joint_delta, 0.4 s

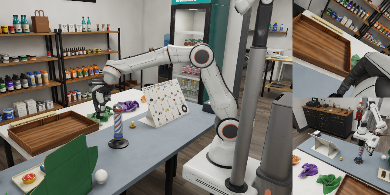R joints -31 19 88 -49 58 47, 671 278 234, 0 2 -100, 97 -25 -1, 11, tips 21 44 176, 22 89 177, 10 64 89, -14 60 80, -31 59 72. Torso joints 530. Base. Camera -293 992 714, 63 -71 -32, -75 -66 1

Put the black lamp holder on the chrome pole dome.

R577411518616491270489t501513497i502488496m500499500r500500500l501500500 B500500500
